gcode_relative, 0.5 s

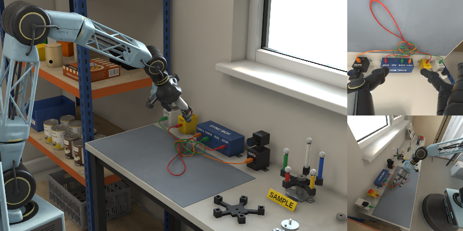R 726 -78 943, 53 9 -84, 2 99 12, 81, tips 0 -53 176, 30 125 157, 0 51 178, -30 124 157. Camera -643 -1431 1688, 66 66 -37, 71 -71 0

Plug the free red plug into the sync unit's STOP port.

G91 G1 X-23.1 Y18.1 Z-5.8 A-3.7 B-1.3 C-4.3 S80.6
